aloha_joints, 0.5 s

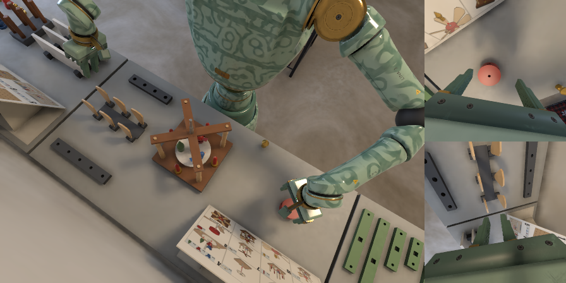R joints 92 71 -93 128 101 -104 -1, 416 -334 232, 23 -16 -96, 97 7 23, 24. L joints 35 71 -48 104 97 -91 13, 398 419 94, 2 -2 -100, -67 -75 0, 94. Torso joints 348. Base. Camera 642 237 832, -36 -18 -92, -54 84 5
[0.619, 1.246, -0.833, 1.819, 1.696, -1.596, 0.234, 0.85, 1.614, 1.239, -1.625, 2.240, 1.762, -1.820, -0.022, 0.22, 0.348, 0.000, 0.000, 0.000]

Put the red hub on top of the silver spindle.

[0.548, 1.251, -0.839, 1.740, 1.638, -1.483, 0.127, 0.85, 1.615, 1.239, -1.626, 2.240, 1.762, -1.821, -0.020, 0.22, 0.348, 0.000, 0.000, 0.000]
